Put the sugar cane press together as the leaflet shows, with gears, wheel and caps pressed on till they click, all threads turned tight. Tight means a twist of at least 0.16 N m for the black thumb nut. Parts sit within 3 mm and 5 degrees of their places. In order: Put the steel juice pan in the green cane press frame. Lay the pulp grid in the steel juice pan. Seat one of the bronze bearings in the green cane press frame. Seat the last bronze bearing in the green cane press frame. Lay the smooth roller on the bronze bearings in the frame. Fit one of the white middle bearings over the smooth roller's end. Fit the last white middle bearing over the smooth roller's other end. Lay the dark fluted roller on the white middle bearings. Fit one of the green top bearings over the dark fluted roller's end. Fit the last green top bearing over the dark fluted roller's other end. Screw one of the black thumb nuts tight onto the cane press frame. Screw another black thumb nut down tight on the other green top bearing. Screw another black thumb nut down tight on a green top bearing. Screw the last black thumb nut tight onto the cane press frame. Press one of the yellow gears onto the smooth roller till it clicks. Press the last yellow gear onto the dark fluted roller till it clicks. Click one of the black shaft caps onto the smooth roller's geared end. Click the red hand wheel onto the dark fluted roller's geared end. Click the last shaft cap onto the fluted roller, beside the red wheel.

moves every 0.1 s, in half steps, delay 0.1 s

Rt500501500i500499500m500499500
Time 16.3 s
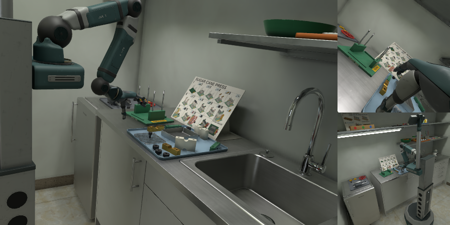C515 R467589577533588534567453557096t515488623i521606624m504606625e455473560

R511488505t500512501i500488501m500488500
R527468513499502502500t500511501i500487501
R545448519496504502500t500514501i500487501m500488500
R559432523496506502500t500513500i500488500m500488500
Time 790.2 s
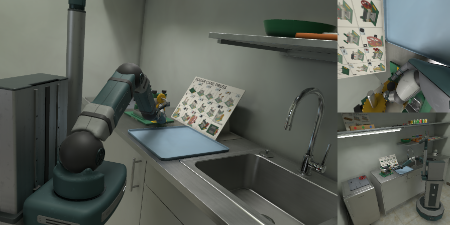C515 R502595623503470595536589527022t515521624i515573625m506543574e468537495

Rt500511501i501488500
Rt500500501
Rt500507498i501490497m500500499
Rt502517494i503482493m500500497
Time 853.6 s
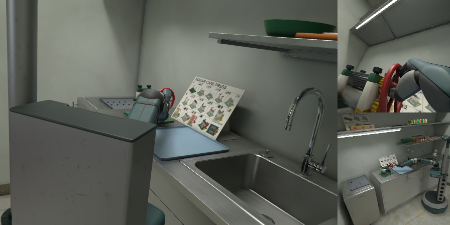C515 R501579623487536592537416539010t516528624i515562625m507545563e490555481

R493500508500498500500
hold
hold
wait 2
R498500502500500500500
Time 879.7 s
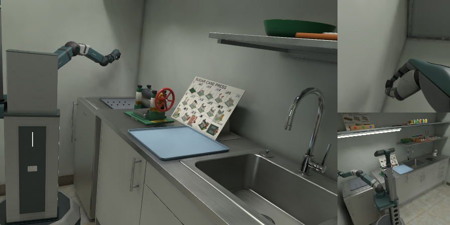C515 R398547853523534591536410525009t515530624i515563626m507545562e344535719

R487484506509496505500
hold
R500500500502500501500
hold
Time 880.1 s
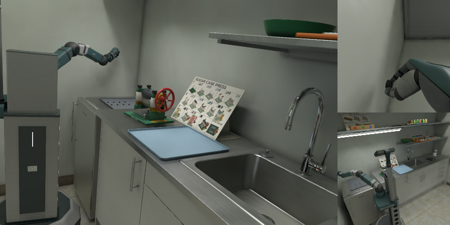C515 R396544854519530593538410521009t515530624i515563626m507545562e344535719

hold
hold
B498500501
B493500503
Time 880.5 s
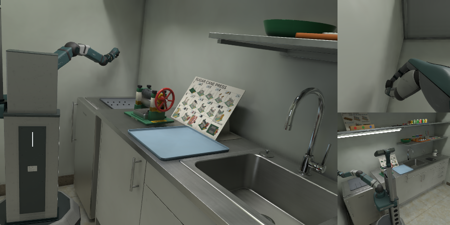C515 R396545854519530594538410521009t515530624i515563626m507545562e344535719

B484500505
B475500508
B466500511
B459499514
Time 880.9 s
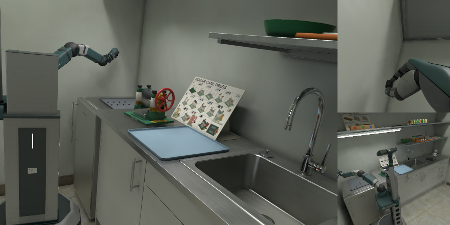C515 R395545848518530594538410521009t515530624i515563626m507545562e345536714

B452499517
B445499518
R501498498 B440499518
B435499521
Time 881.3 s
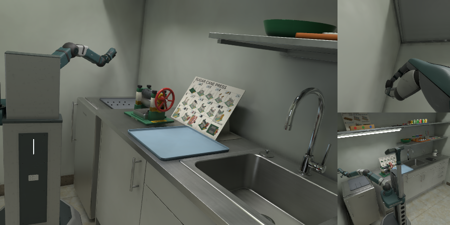C515 R392545832513530595537410523009t515530624i515563626m507545562e349535697

R497500500 B432499522
B430498523
B429498523
B429498522
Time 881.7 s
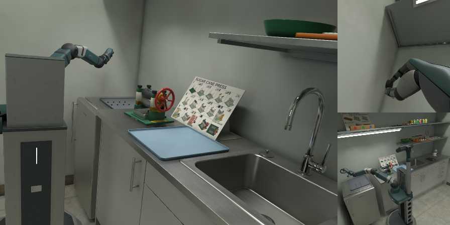C515 R390544809506530595535410526009t515530624i515563626m507545562e356536672

R500500500500500500500 B429499522
R501498498 B432499521
B435499521
B439499521
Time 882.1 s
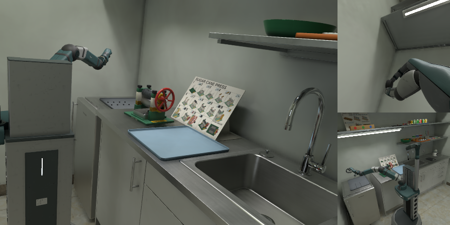C515 R391544786500530596533410528009t515530624i515563626m507545562e365536646

B444499519
B451499516
B458499513
B465499511
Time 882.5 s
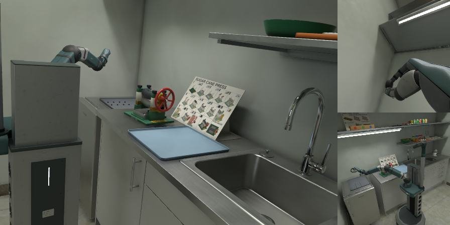C515 R391544768495529595532410529009t515530624i515563626m507545562e374535626

B474499508
B482500504
B491500502
hold
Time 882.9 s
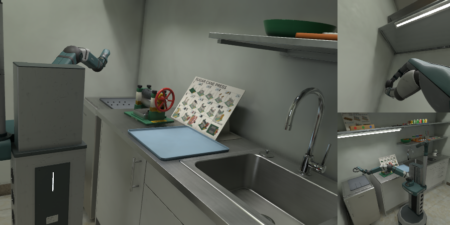C515 R393544760493530595531410530009t515530624i515563626m507545562e379535617

hold
hold
hold
hold
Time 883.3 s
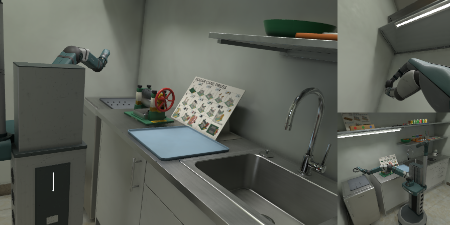C515 R392544760493530595531410530009t515530624i515563626m507545562e379535616

R500500500
hold
hold
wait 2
B496500499
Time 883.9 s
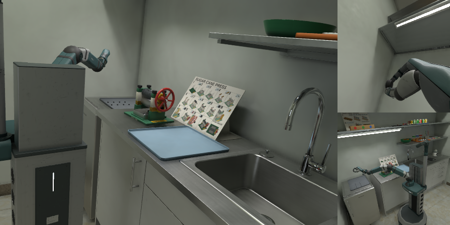C515 R392544760493530595531410530009t515530624i515563626m507545562e379535616

B490500499
B483500498
B476500496
B469500495
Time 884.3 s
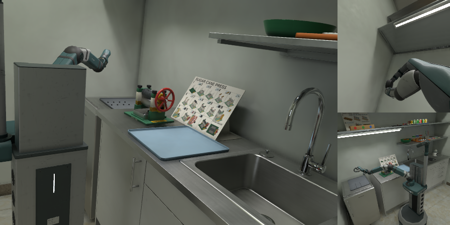C515 R394544757493530595531410530009t515530624i515563626m507545562e381535613

B463500494
B458500493
B452501492
B447501492
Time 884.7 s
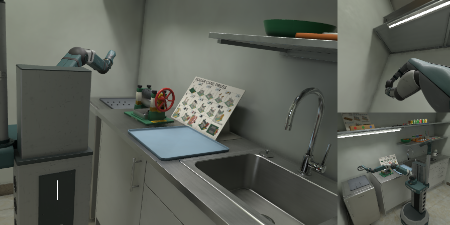C515 R407545745494530595531410530009t515530624i515563626m507545562e391535601

B443500493
B438500494
B434501491
B431501490
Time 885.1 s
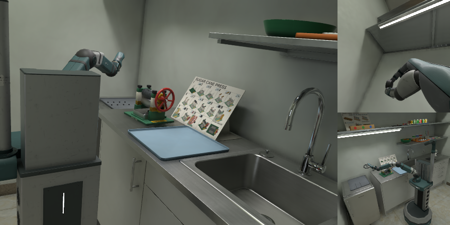C515 R425545724496530595532410529009t515530624i515563626m507545562e407535581

B429501491
B428501492
B426501491
B425501491
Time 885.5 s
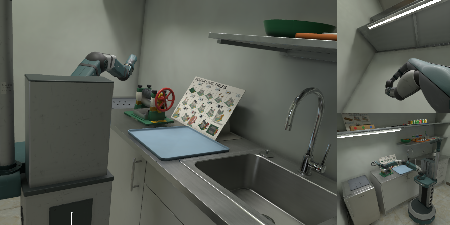C515 R449544698499530596533410528009t515530624i515563626m507545562e426535556

B426501491
B427501491
B429501491
B431500492
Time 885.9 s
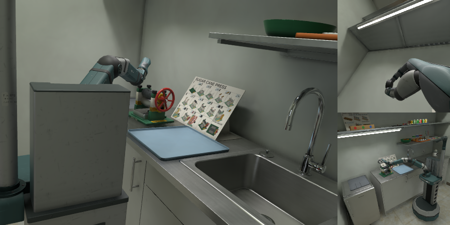C515 R472544670502530596534410527009t515530624i515563626m507545562e445535528

B433500492
B436500491
B441501491
B445500492
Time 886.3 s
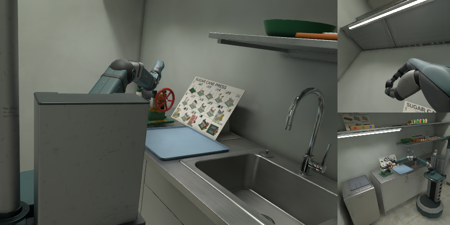C515 R493544644504529595535410526009t515530624i515563626m507545562e462535503

B450500494
B455500494
B460500494
B467500495
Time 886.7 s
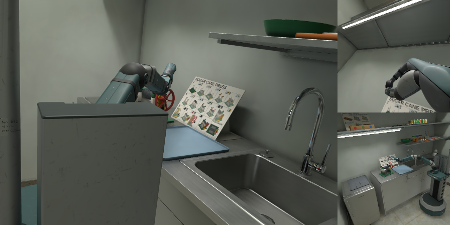C515 R508544624506529595535410525009t515530624i515563626m507545562e474535484

B473500496
B480500497
B487500498
B494500499
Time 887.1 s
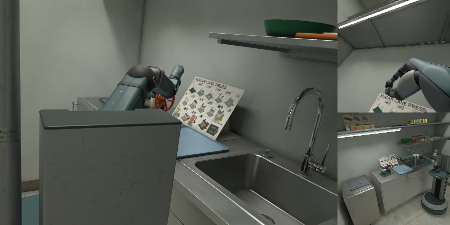C515 R516544613507529595535410525009t515530624i515563626m507545562e481535473

hold
hold
hold
hold
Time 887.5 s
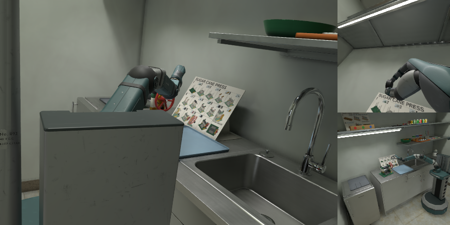C515 R517544612508530595535410525009t515530624i515563626m507545562e482535471

E504499
E523495
E555489
E589482
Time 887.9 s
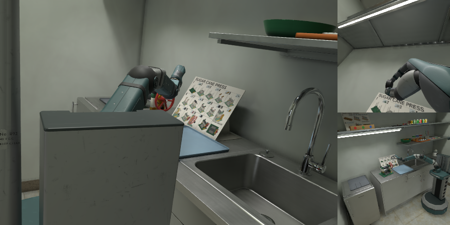C515 R517544611508530595535410525009t515530624i515563626m507545562e482535471

E613477
E621475
E611477
E584482
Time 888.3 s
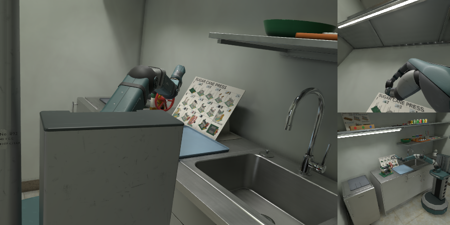C515 R517544612508530595535410525009t515530624i515563626m507545562e482535471

hold
hold
hold
hold
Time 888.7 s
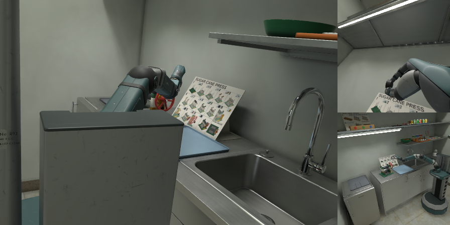C515 R517544612508530595535410525009t515530624i515563626m507545562e482535471

hold
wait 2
R494526501
R490554502498498502500
R485578505
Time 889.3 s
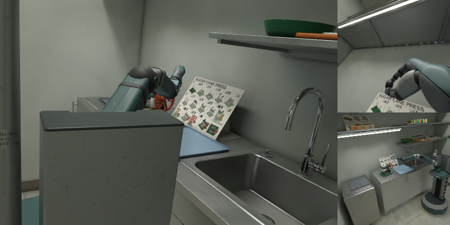C515 R517546611508529595535410525009t515530624i515563626m507545562e482536472

R483588505499496504500
R483592505499496504500
R483588505498496502500
R484576503498498502500
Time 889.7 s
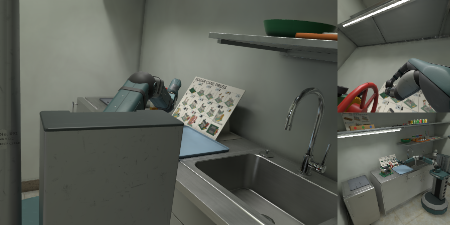C515 R513564612505531595537411527009t515530624i515563626m507545562e481542475

R486564502498498502500
R490548502498498502500
R492534501
R496518501
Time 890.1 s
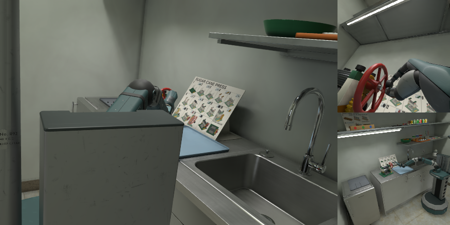C515 R510578613502532595538412529009t515530624i515563626m507545562e481548478

hold
hold
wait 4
R502500498
hold
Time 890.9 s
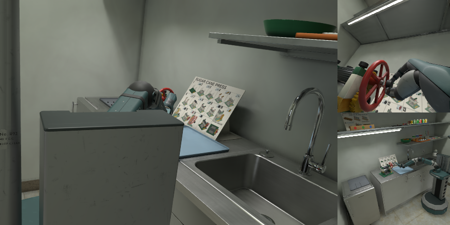C515 R510581613502532595538412529009t515530624i515563626m507545562e481549479

hold
hold
R498498502
R497498507498498502500
R495500509
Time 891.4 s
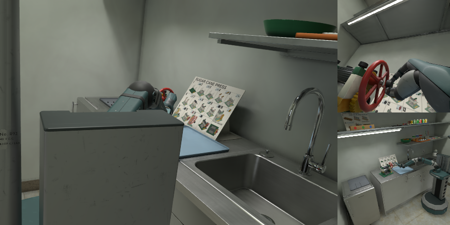C515 R510581613502532595538412529009t515530624i515563626m507545562e481549479

R495500509498498502500
R495500507
R495500507
R495502507
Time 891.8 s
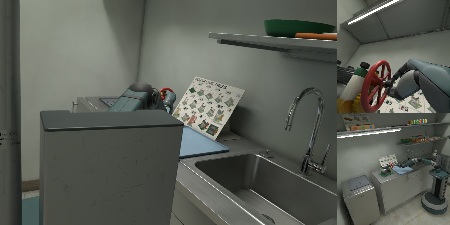C515 R509580615501533594539413530009t515530624i515563626m507545562e481550479

R493502507
R493498507
R495498505500500500500
hold
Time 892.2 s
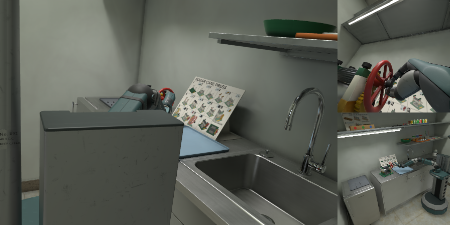C515 R508581616500533594539413531009t515530624i515563626m507545562e481552480

hold
Rt502514496i502486496
Rt502521493i503479492m500500501
Rt503525491i504476490
Ri505475490
